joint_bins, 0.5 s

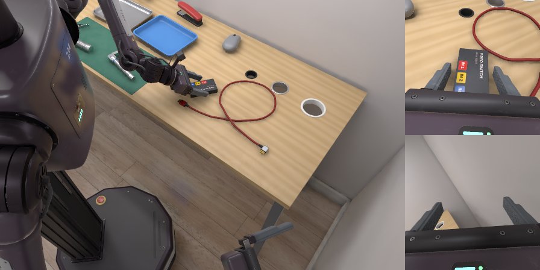R joints -14 22 40 124 -51 -7 -113, 520 -355 309, 96 29 -7, 24 -89 -38, 110. L joints 45 79 -114 118 45 -41 -107, 426 347 25, 81 14 -57, 17 -99 0, 76. Torso joints 748. Camera 345 -464 862, 6 57 -82, 99 -10 0

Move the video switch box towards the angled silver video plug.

128 128 128 128 128 128 128 255 142 126 112 127 128 127 131 109 128
